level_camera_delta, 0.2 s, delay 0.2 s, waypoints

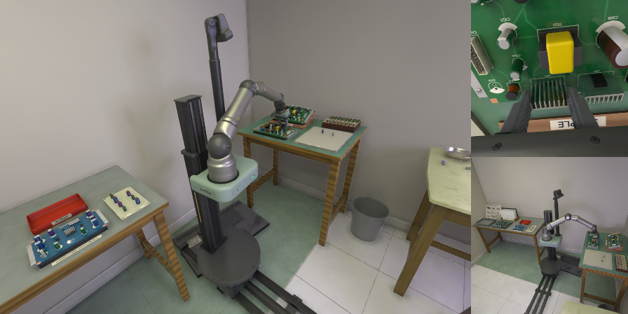R 316 564 1504, 23 95 23, -73 1 68, 43. Base. Camera 607, -4 47 88, 100 8 0

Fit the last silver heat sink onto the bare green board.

R500506501499499502490 B500500501
